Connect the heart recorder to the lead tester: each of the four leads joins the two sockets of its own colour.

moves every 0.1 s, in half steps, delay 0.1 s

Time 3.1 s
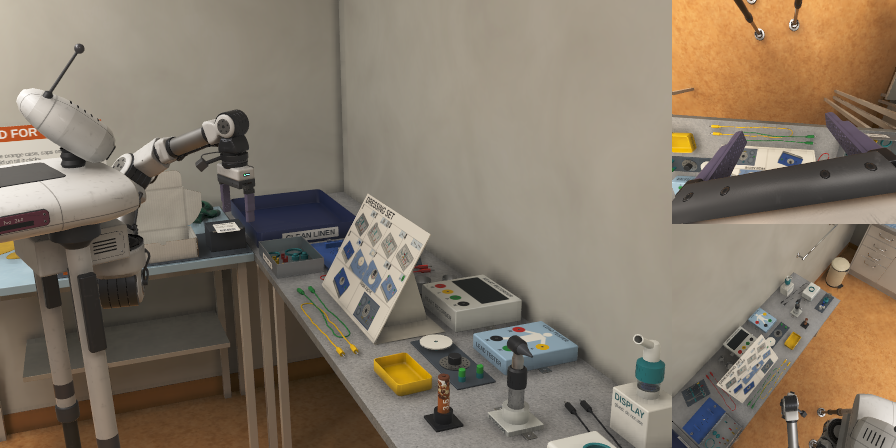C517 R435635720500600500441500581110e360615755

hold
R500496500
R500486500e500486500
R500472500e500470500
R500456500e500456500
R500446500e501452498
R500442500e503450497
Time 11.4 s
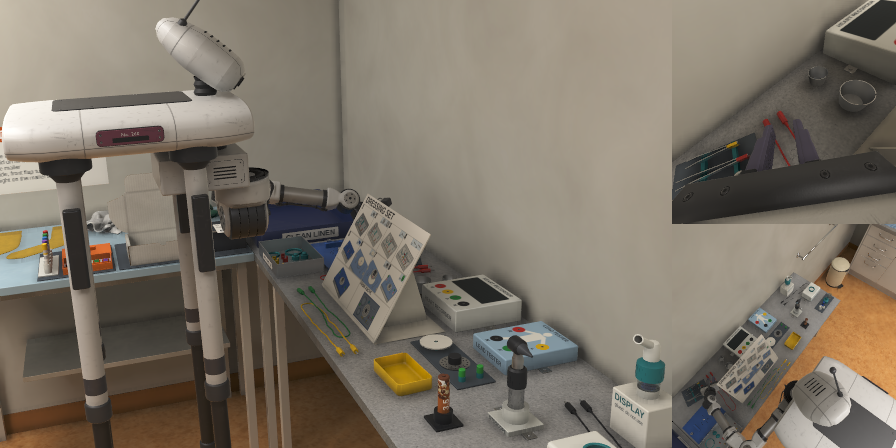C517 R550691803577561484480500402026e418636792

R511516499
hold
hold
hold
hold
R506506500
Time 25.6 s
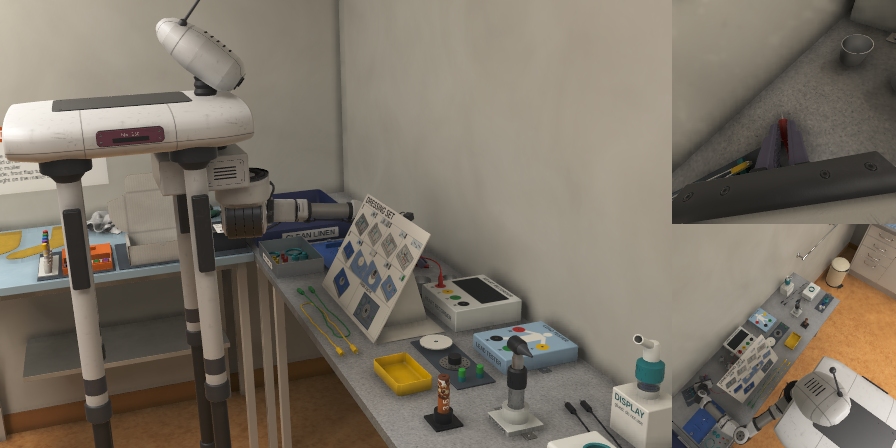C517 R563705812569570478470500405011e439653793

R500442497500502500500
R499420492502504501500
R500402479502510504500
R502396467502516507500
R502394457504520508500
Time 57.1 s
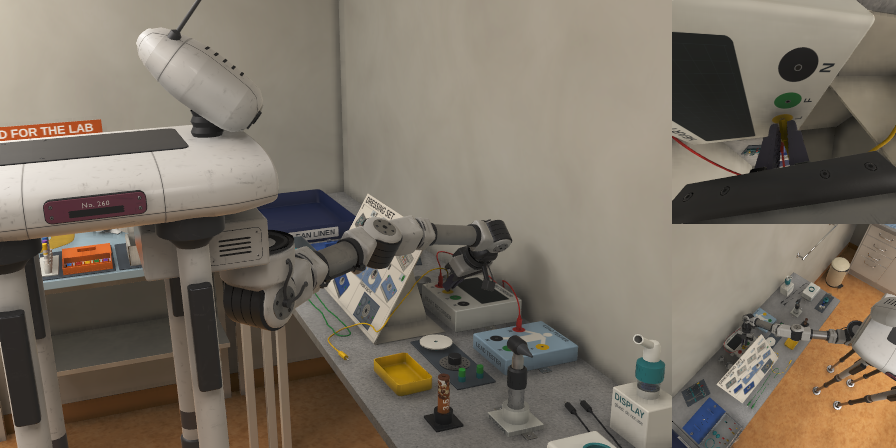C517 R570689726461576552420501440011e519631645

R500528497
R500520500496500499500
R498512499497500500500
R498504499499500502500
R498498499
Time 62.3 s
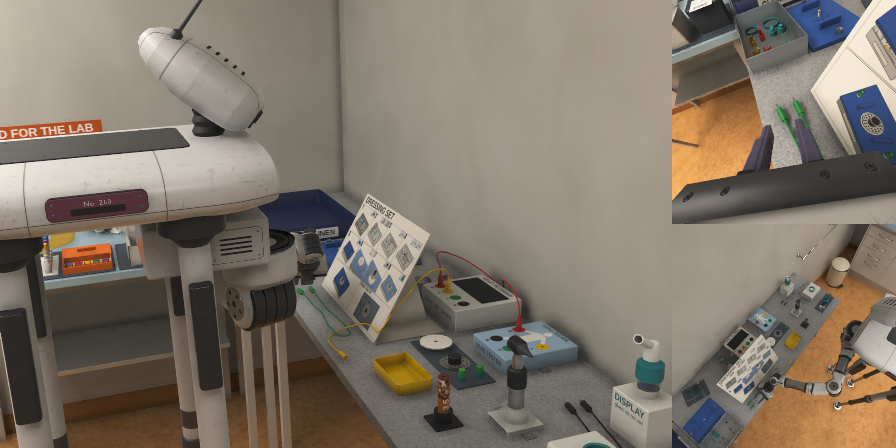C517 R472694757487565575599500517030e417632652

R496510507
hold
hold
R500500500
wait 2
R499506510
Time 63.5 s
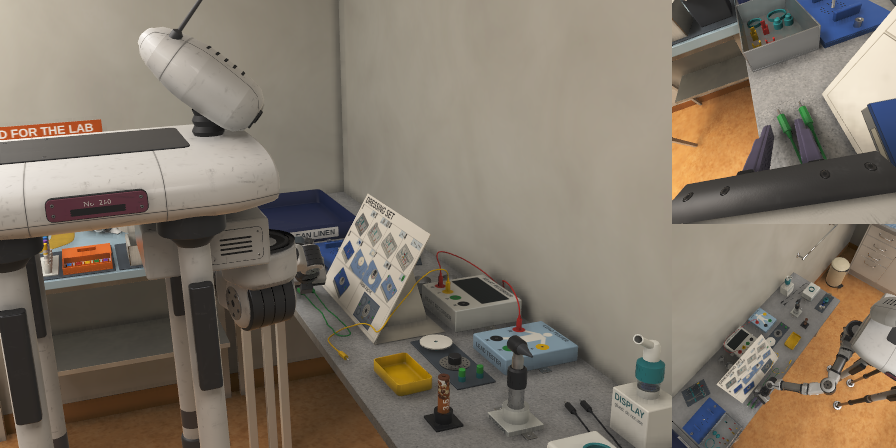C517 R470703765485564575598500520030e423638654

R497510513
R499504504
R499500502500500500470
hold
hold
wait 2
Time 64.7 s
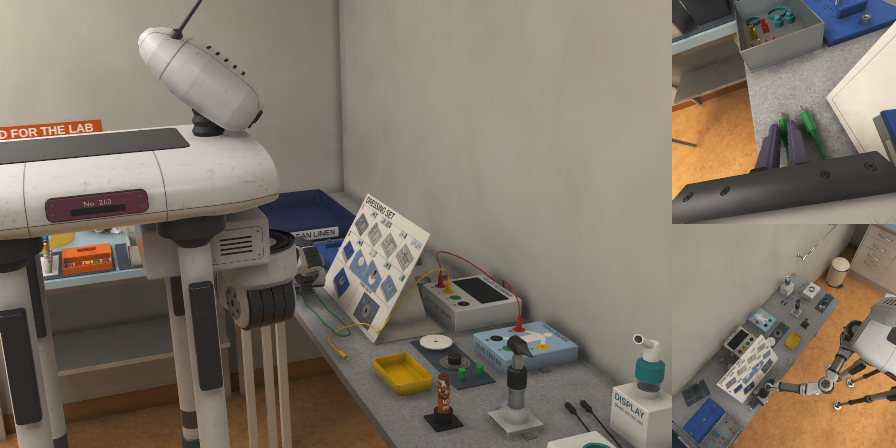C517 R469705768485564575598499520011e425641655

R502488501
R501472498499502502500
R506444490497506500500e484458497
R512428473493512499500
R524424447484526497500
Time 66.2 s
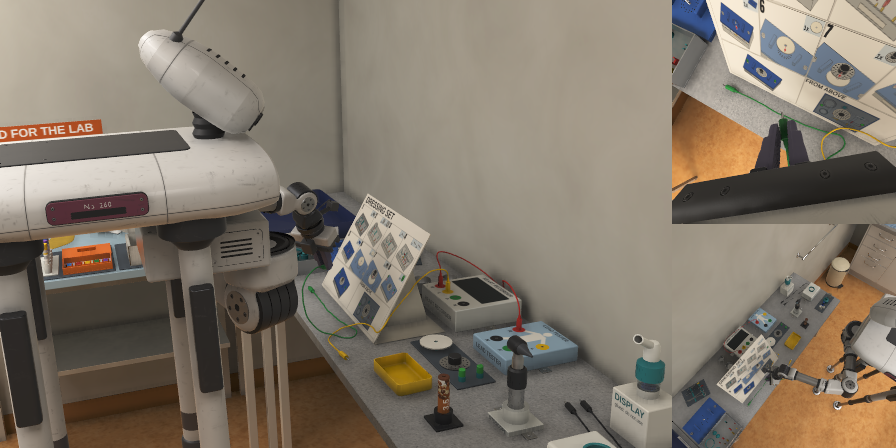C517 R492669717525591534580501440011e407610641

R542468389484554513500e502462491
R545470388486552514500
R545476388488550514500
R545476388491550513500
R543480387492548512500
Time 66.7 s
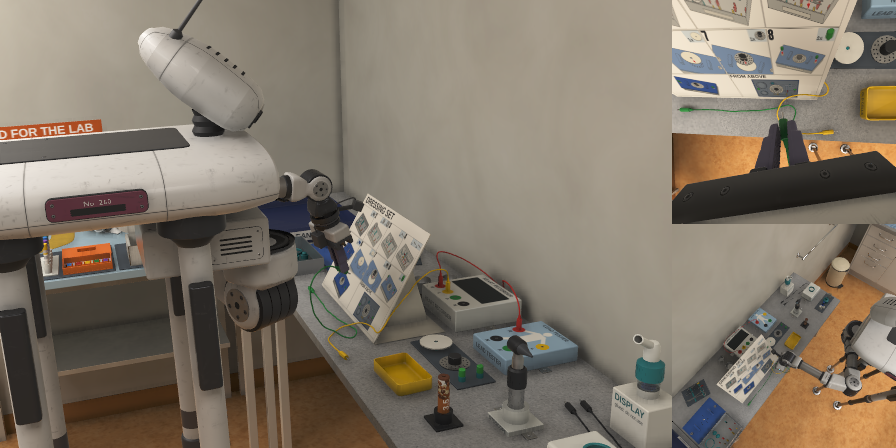C517 R502663692525596516551501414011e407603639

R543482387492546512500
R542484389494546513500
R542486389495546512500e533500523
R543488390497544510500e536502525
R543490390498544512500e541514535
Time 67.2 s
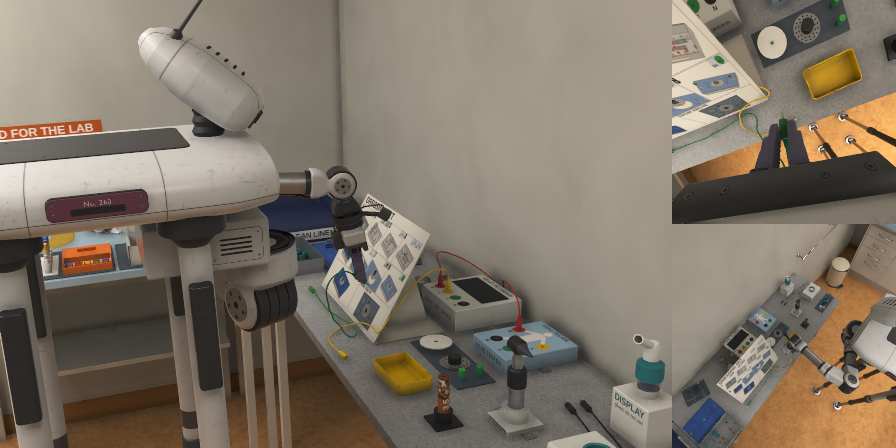C517 R512659664517598503513500401011e413599642

R542490392500542513500e554516541
R545492391501542511500
R550494395501544511500
R556496400501548514500e606492542
R565498408504550517500e632506549
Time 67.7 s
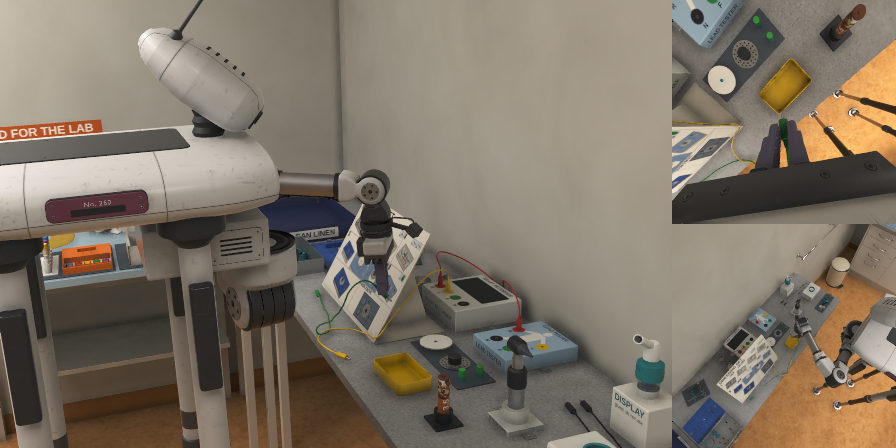C517 R525657635506600499471500404011e433600653

R579504425507552519500e655500540
R591510446512554520500
R598518478515552523500
R603524509519548521500
R602528537520542520500
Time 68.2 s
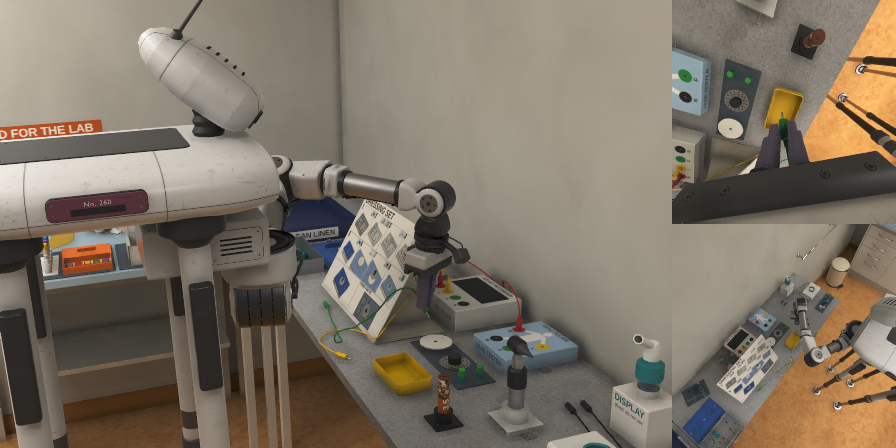C517 R545659624490599508436500423011e465598658

R601530551521538518500
R597530559523536517500
R599532560525536516500
R599536560528536516500
R597540559530536515500
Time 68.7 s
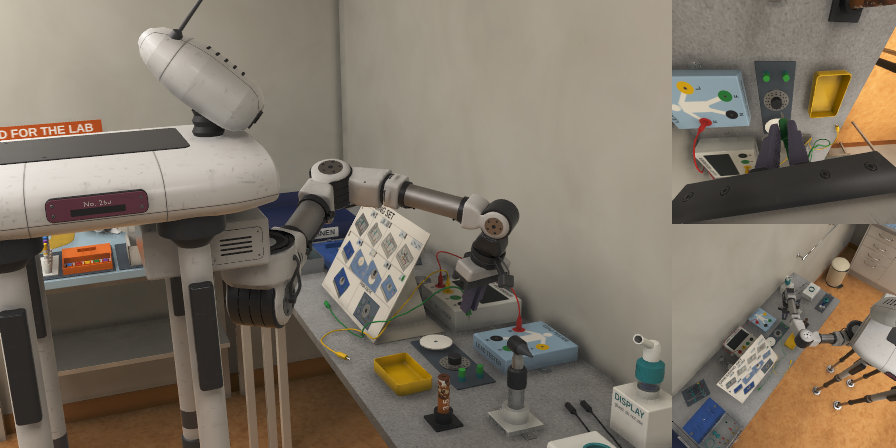C517 R570666636480593531414499448011e496600653

R594548556534534513500
R591554554535532511500e587522450
R576564543532528509500
R557566532526522506500
R530560520514512502500
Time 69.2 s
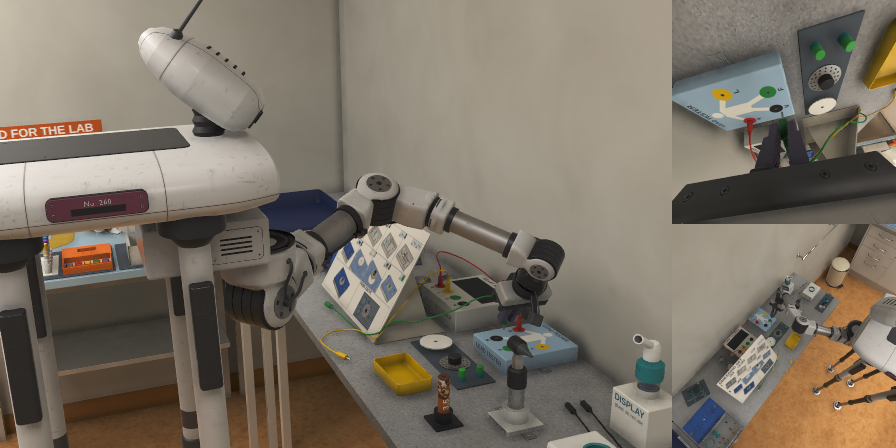C517 R593681649483577561404499474011e521608640

R512542510
R500522506501502498500
R499508502
R499502502500500500500
hold
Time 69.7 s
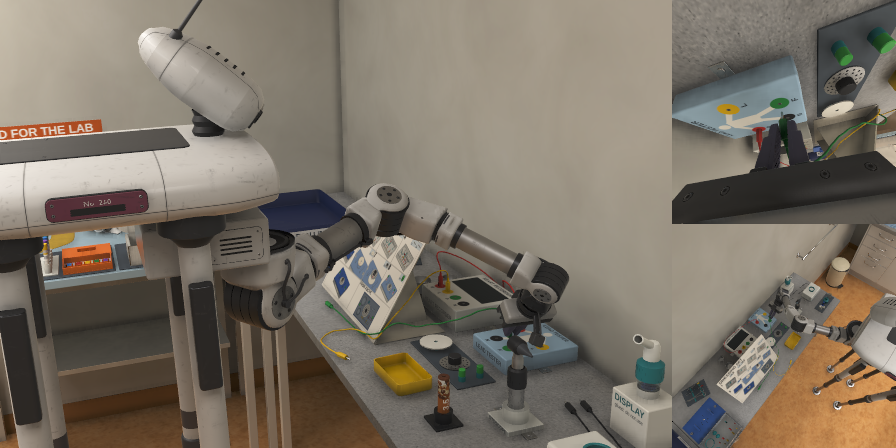C517 R594687650484575564403500476011e523611639

hold
R499508502
R500516503
R500518503
R502516501
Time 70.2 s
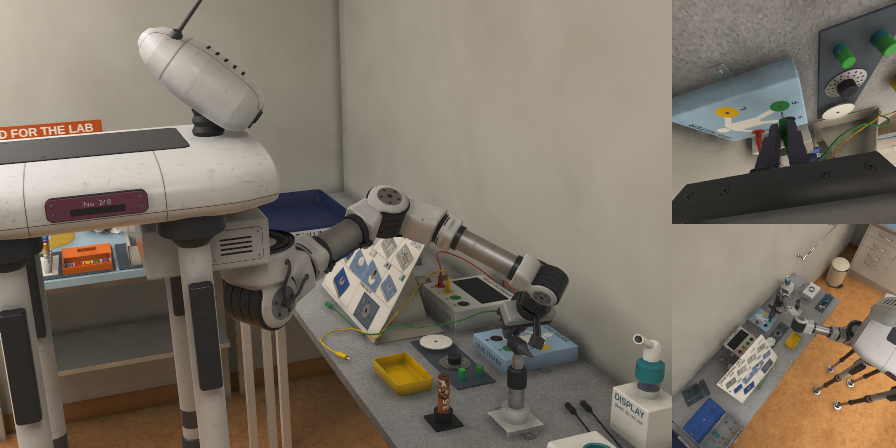C517 R594689651484575564403500476011e523613639

R500514500
R500514500
R500516500
R498520499
R498524499497500500500
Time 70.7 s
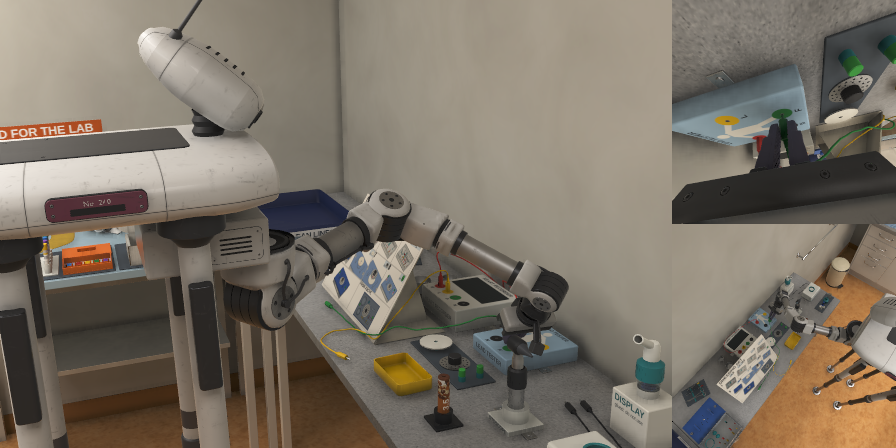C517 R594692651484575564403501476011e524614639

R498528499494500500500
R498530499
R498534499493500499500
R498532499
R498526499
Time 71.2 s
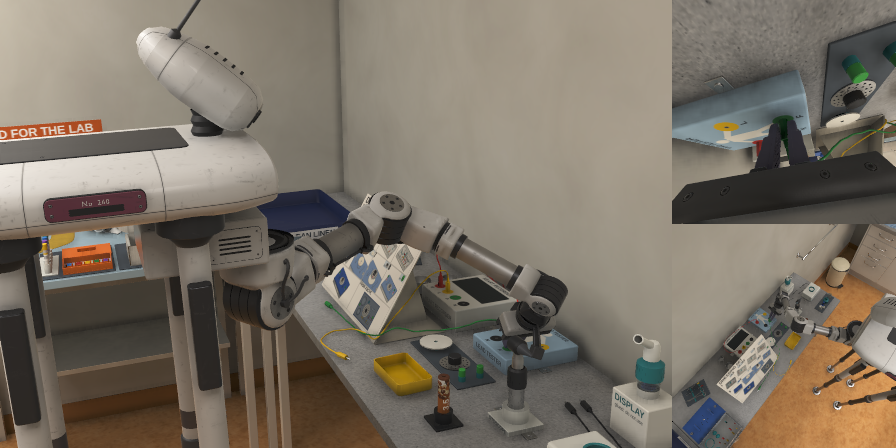C517 R594694651485576563403502475011e524616640

R498518499496500502500
R498510499497500503500
R498502499
R499496502499502502500
hold
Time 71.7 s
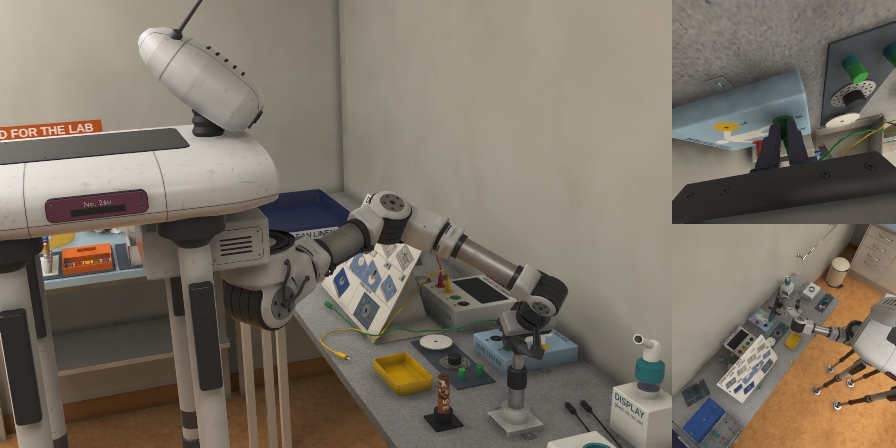C517 R594694651485576563403501476011e524615640

hold
R500496500502500501513
hold
hold
R498498499
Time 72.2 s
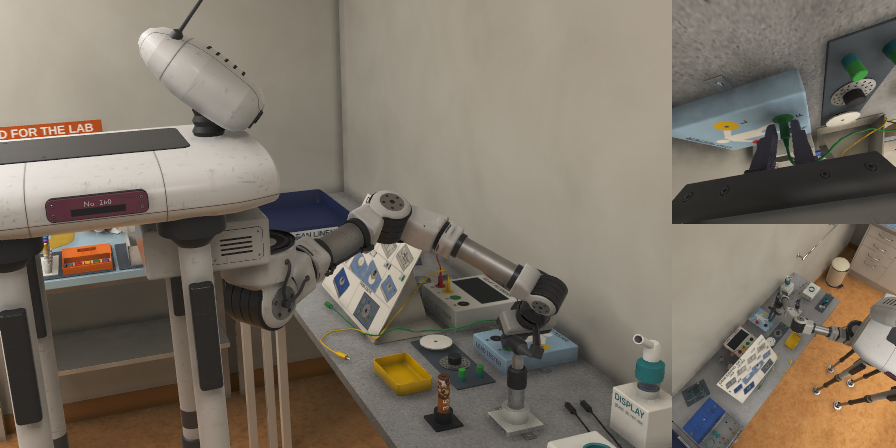C517 R594693651485576564403501476024e524615639

R500498497
R501490493
R503478484499498502500
R507464470496488499500
R511456459493476496500
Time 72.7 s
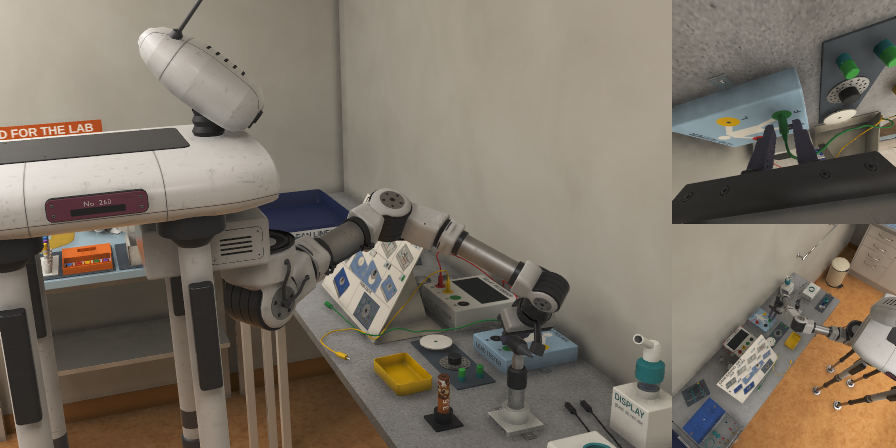C517 R595690648483576562404500473024e525613638

R511468457488460495500
R507486461484450494500
R507498464484444491500
R509500465485442490500e524518478
R511500465486442488500e519506477
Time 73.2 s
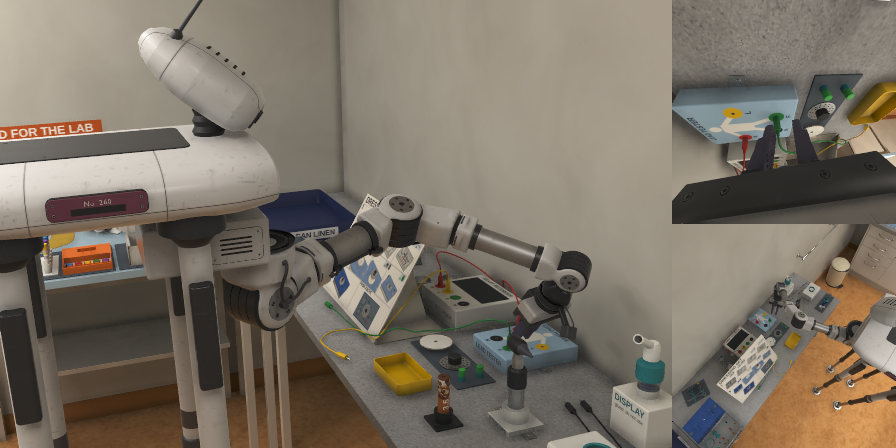C517 R597685639468584544420500441024e529615634

R514498462489444485500
R515498460490444484500
R515500460492444485500
R517500459492442485500
R518500457495442485500
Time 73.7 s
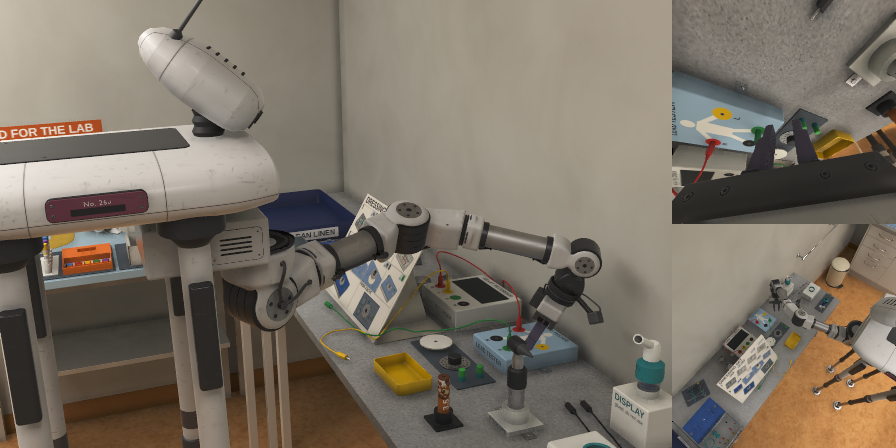C517 R600685629463591518458500409024e533618630

R521498457497442485500
R521498457499442486500
R522500456499442486500
R522500456500442487500
R523500457502442486500
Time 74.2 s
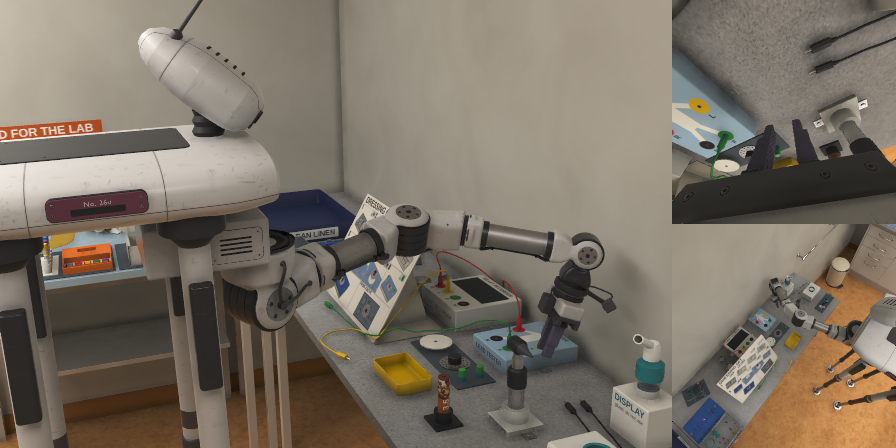C517 R606684618471596498507500400024e533619630

R522502461503442487500
R520502464506442487500
R518504466506442487500
R516504469509442487500e486492514
R515506473509440487500e490494512
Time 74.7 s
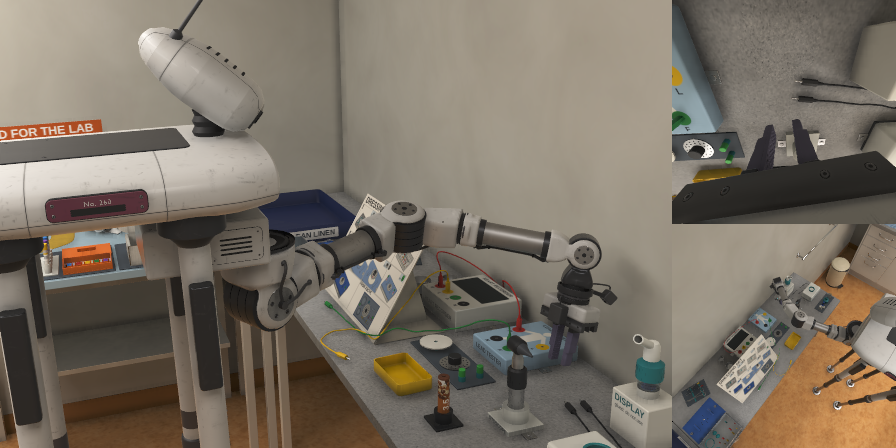C517 R611685609485598490554500416024e532618632

R514506475510442488500
R511506478512442489500
R508506481513442490500
R509508484515442492500
R507508482515442495500
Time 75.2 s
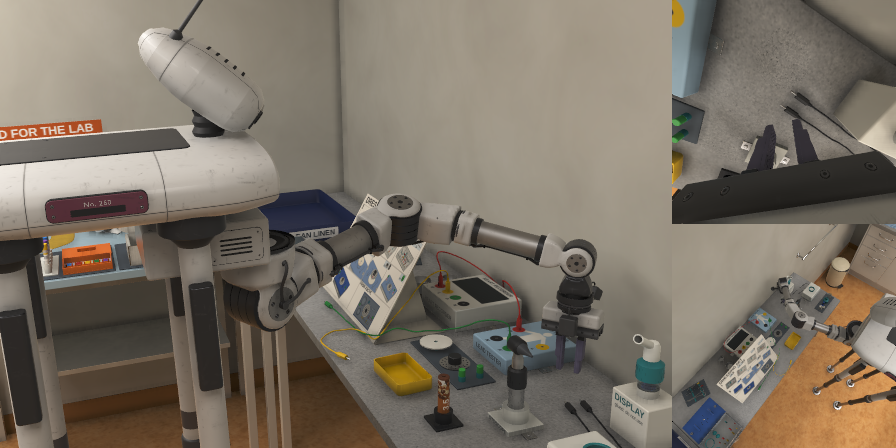C517 R614686603498600496588500453024e530615633

R507508482515442495500
R506508484517442496500
R504508485515442497500
R502520486516448500500
R501530490513456500500
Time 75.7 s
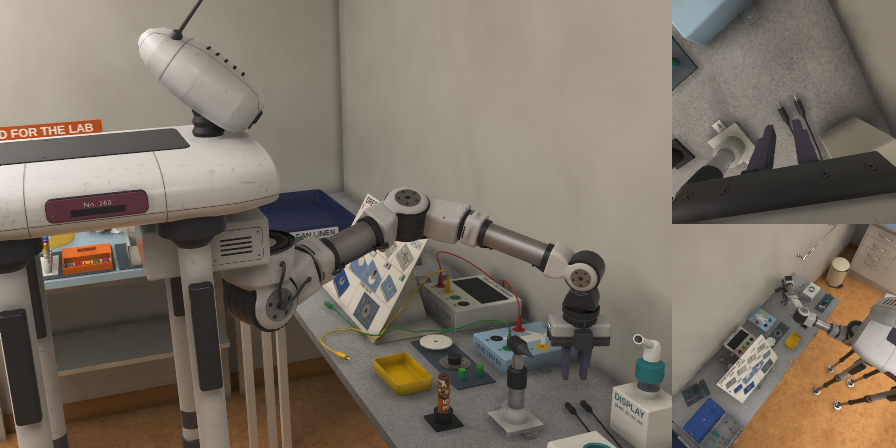C517 R615689599499599510600500505024e534610627

R500534494507472501500
R500530500503488500500
R500520503
hold
R500502500
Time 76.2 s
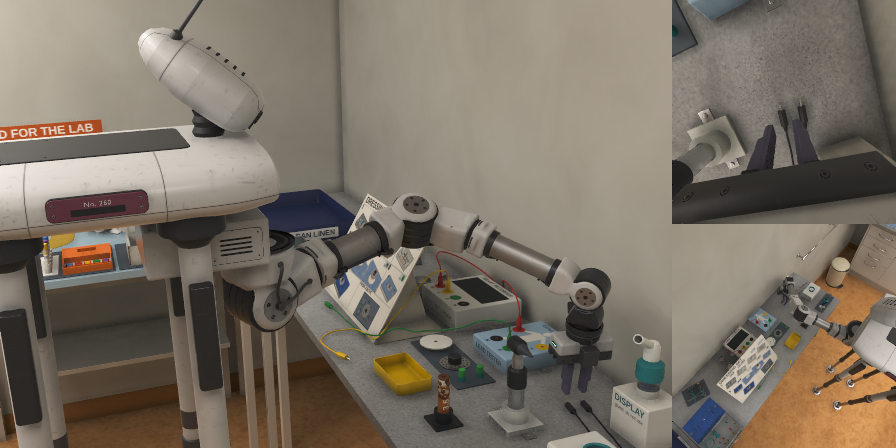C517 R615695598498599513598500518024e536613624

hold
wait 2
R500510500
R497522500
R496538502
R497546503
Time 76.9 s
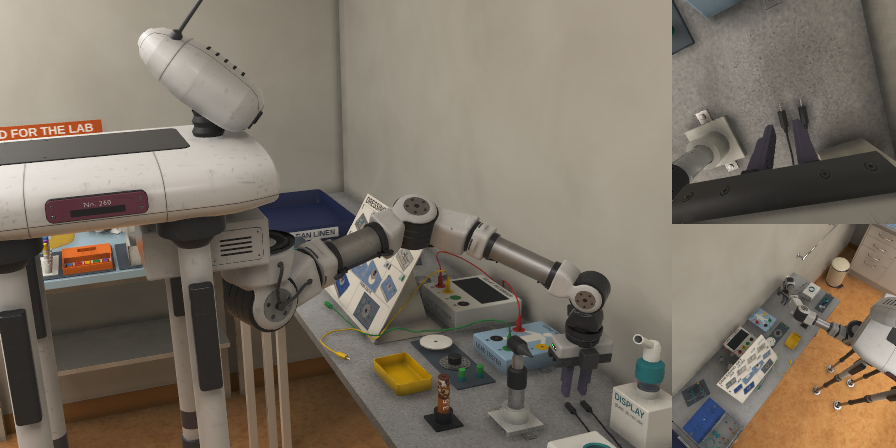C517 R615698598498599514598500517024e537614624

R497544503
R499532502
R499516502
R500506500
hold
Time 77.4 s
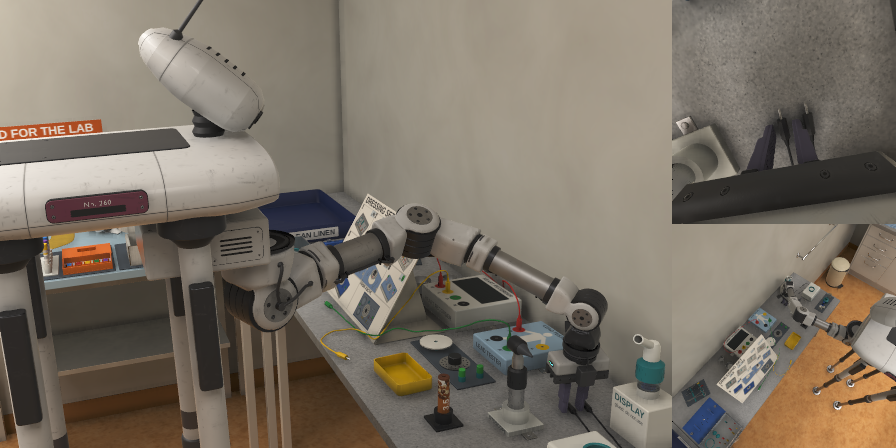C517 R614706599498599514598500517024e537618625

R500500500500500500476
hold
R500500500
hold
hold
hold
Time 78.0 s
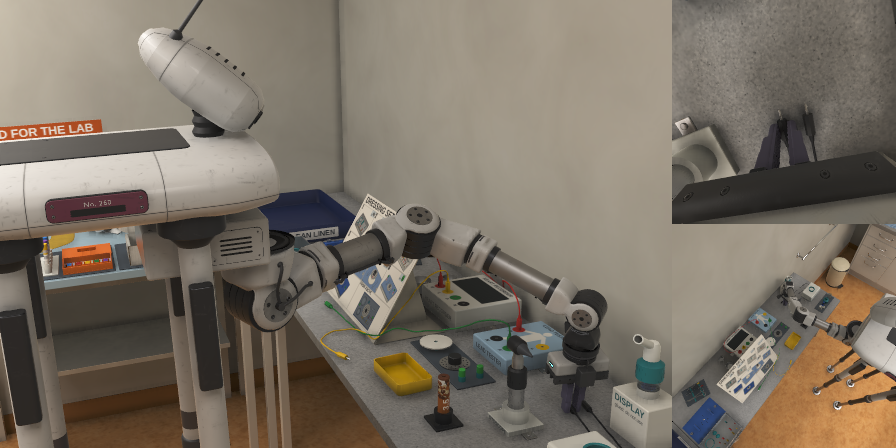C517 R615706599498599514598500518011e537619625

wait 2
R500490500
R502478507
R507470529500504500500
R513474556500510500500
R519484582500514500500
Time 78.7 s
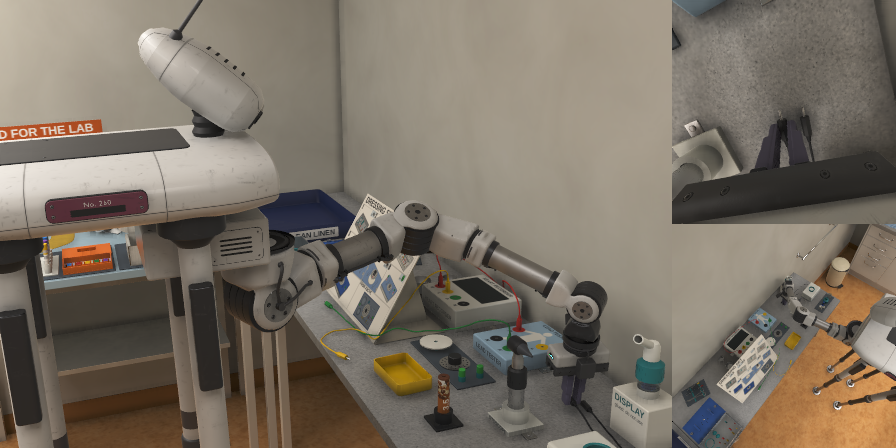C517 R615702602498599514599500516011e537617625

R524494599500516500500
R524500604500518500500
R523502603500518500500
R520510591500516500500
R517520572501512498500
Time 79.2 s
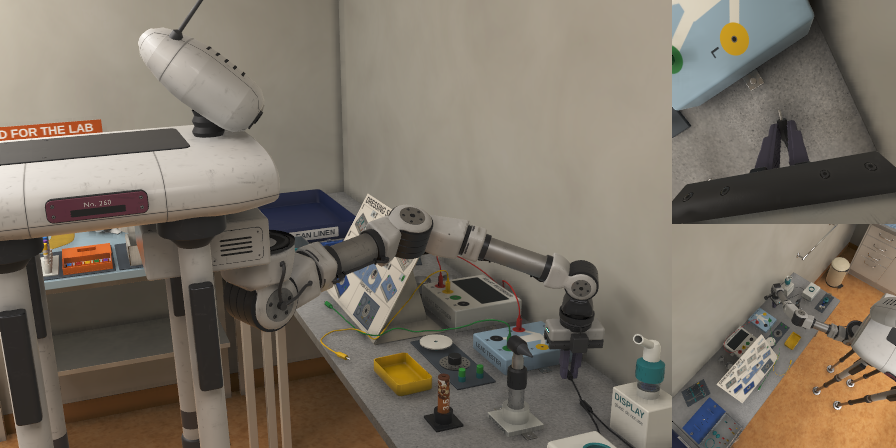C517 R621701626500599513600500501011e534620630

R511528543
R504526520503504500513
R500518503
R501506498500500500500
hold
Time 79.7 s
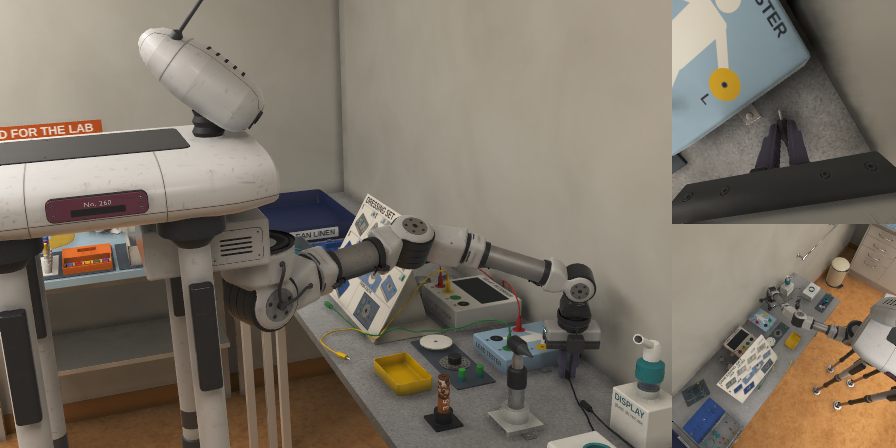C517 R623706634501599514600500496011e535626629

hold
hold
R500500500
R500498500506500500500
R500498500511500499500
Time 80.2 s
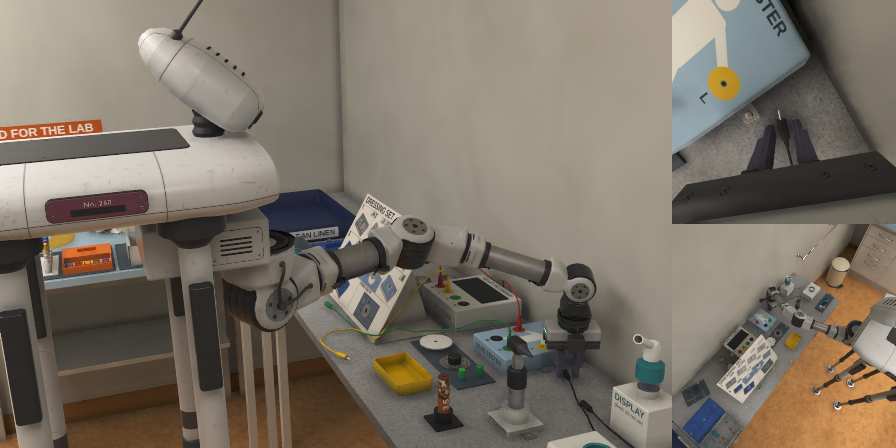C517 R623706634501599515600500497024e535626629

R500496500520500498500
R500492500527500499500
R500490497535500499500
R501490496540500500500
R501490496541500498500
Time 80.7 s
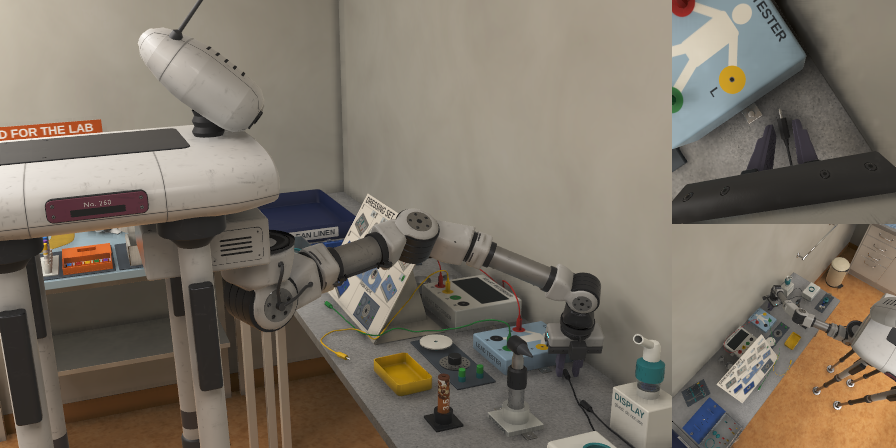C517 R623705634502592538600500497024e538620625

R501490496540500500500e518492466
R500490494538502498500e518504473
R499492492534500500500e518514473
R500494494527500499500e511512481
R500496497516500500500
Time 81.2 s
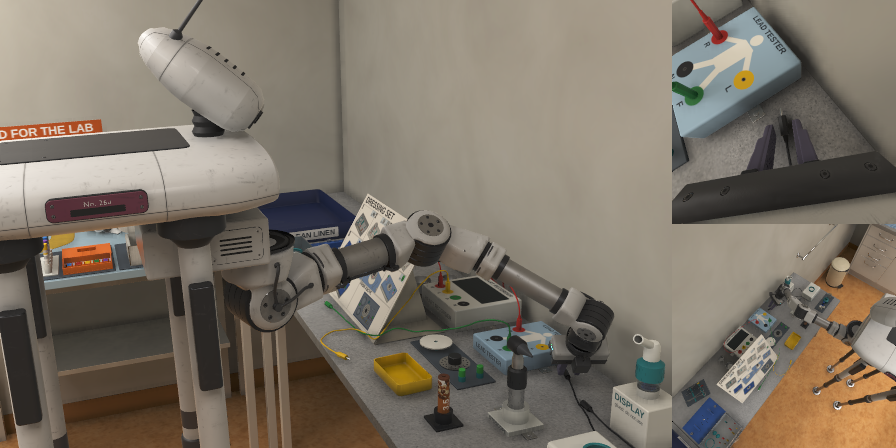C517 R623703632502578563600500497024e541620619

R500498500508500499500e500510500
R500500500503500500500
hold
hold
hold
R500508503
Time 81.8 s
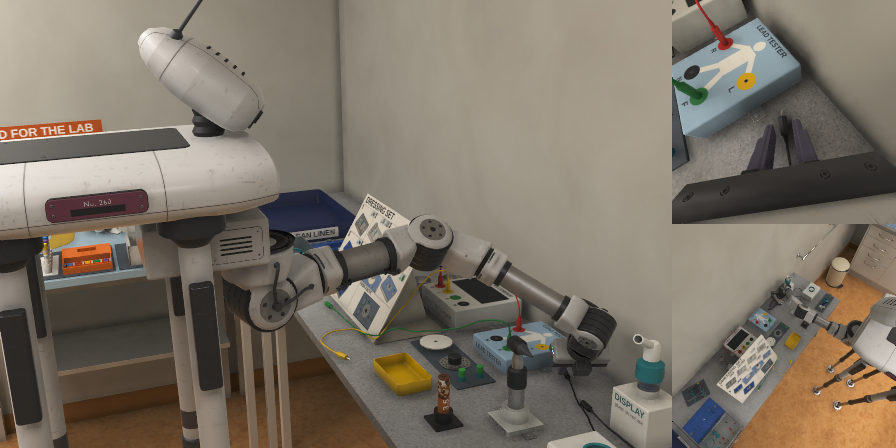C517 R623702632502574567600500497024e542622618

R499514507500502500500
R498520512
R498516512
R499510507
hold
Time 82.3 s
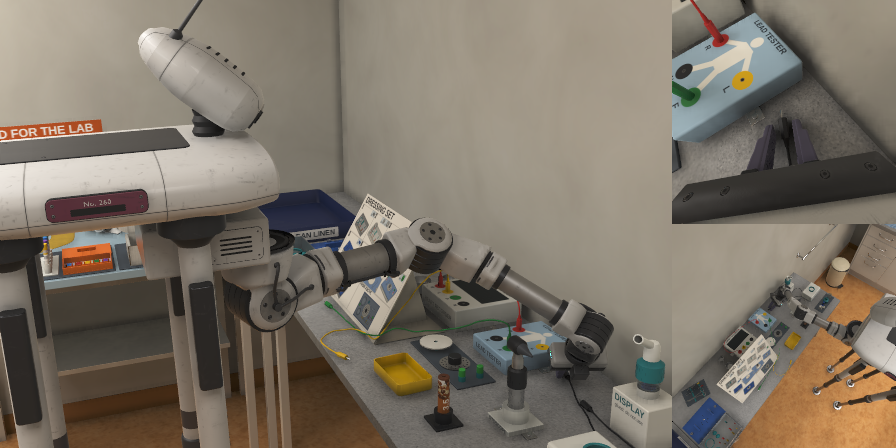C517 R622705634503574567600500496024e542624618

hold
R500504503500500500476
hold
hold
hold
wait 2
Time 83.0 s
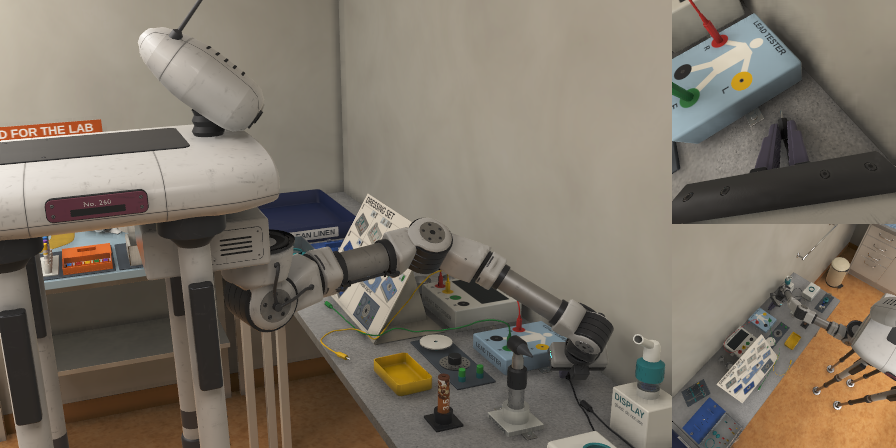C517 R623705634503574567600499496011e542624618

hold
hold
R499492502
R497476500
R496446502496498502500
R490424502490494499500
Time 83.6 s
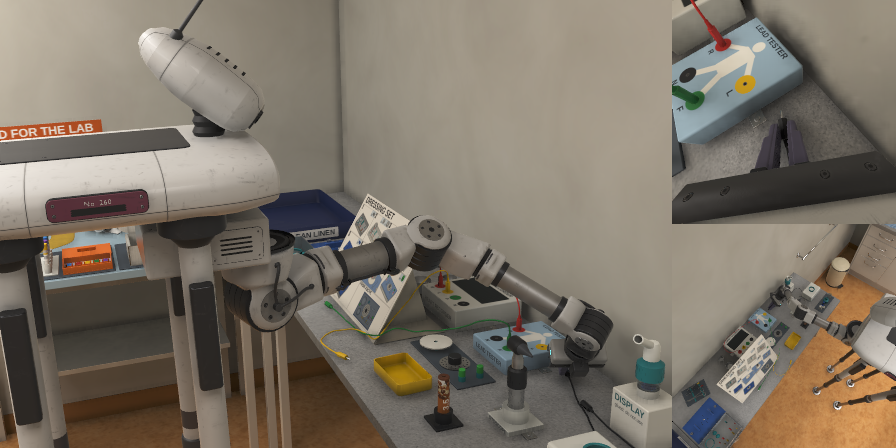C517 R622701634503575566600500496011e541621619

R479414506482486500500
R471418507472482499500
R465426510469478500500
R464434509467476498500
R462446507469476497500
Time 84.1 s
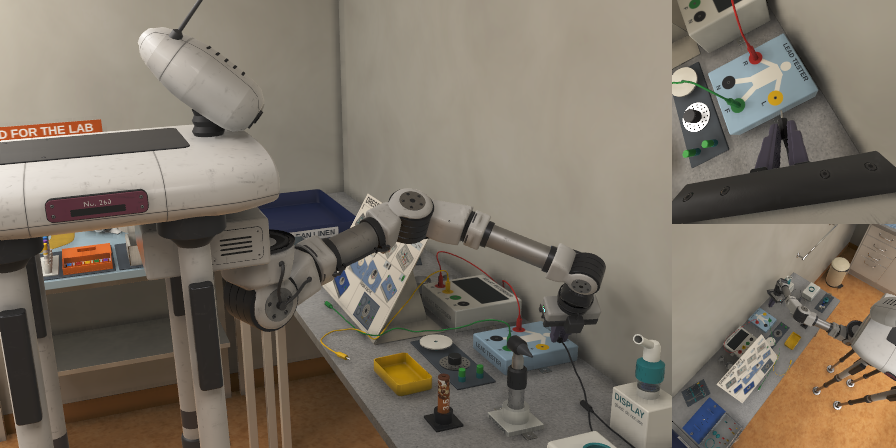C517 R616683636496586551600499509011e534611627

R462458507467476496500
R461468506470474495500
R461476506471474494500
R461482506472474492500
R461486506472472490500
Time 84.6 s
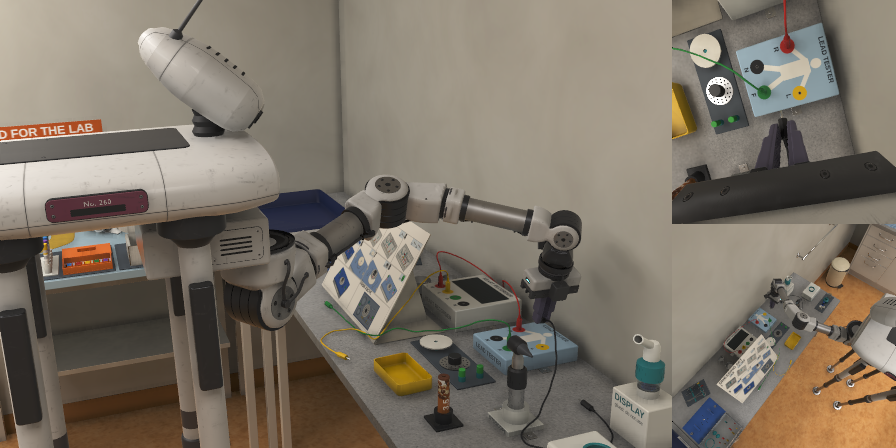C517 R606674637492596525595500530011e524606637

R461488506472472490500
R461490506473472488500
R461494506473474488500
R462494505475474486500
R464494506476472485500
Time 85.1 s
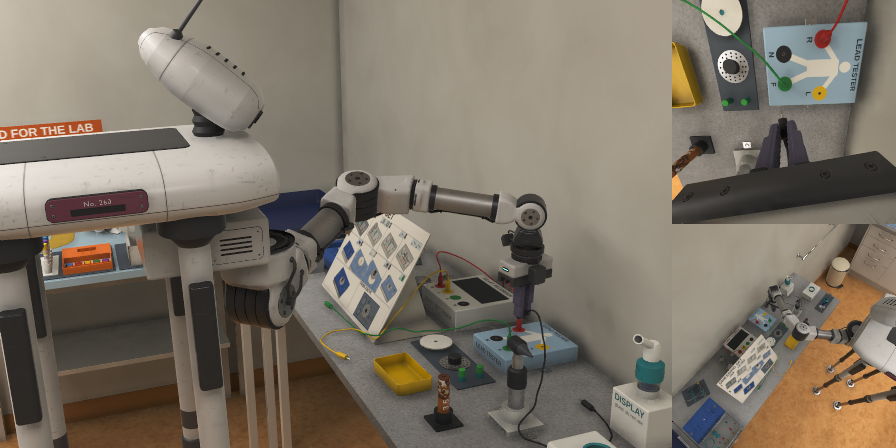C517 R596671639499600501586500551011e509605648

R467494508477472483500
R468496510477472483500
R471496512479472482500
R476498513480472480500e424524530
R479500516480472480500
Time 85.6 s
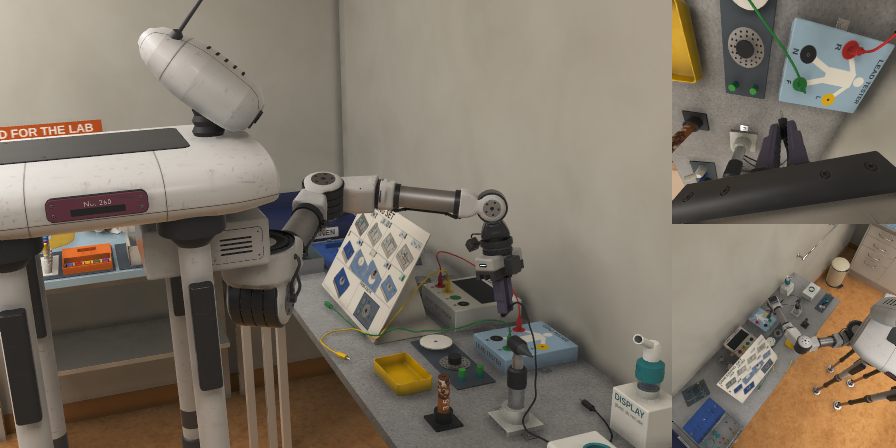C517 R588670642518597483569499572011e487609658

R482504519481474479500
R486506522483472477500
R492508525485472477500
R497508529485472477500
R501514533485472477500
